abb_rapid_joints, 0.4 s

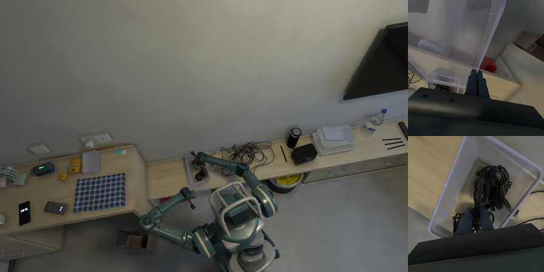R joints 61 9 -62 61 54 -84 19, 584 -45 79, 13 12 -98, 41 -91 -6, 18. L joints 114 43 -120 128 -92 66 68, 375 146 192, 14 -4 -99, 24 97 0, 1. Torso joints 118. Base. Camera -224 236 1998, 46 -21 -86, -51 -86 -7
T_ROB_R: MoveAbsJ [61.2,9.5,-61.6,61.1,54.1,-83.9,18.9], vmax, fine, tool0;
T_ROB_R: g_MoveTo 18.1;
T_ROB_L: MoveAbsJ [113.9,42.9,-119.7,127.7,-92.0,66.0,68.2], vmax, fine, tool0;
T_ROB_L: g_MoveTo 1.3;
Set_torso [117.6];
Set_base [0.0,0.0,0.0];

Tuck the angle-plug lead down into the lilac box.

T_ROB_R: MoveAbsJ [63.1,9.7,-59.9,63.2,54.0,-87.4,24.0], vmax, fine, tool0;
T_ROB_R: g_MoveTo 29.3;
T_ROB_L: MoveAbsJ [113.9,42.9,-119.6,127.7,-91.9,66.0,68.2], vmax, fine, tool0;
T_ROB_L: g_MoveTo 0.3;
Set_base [0.1,0.0,0.0];
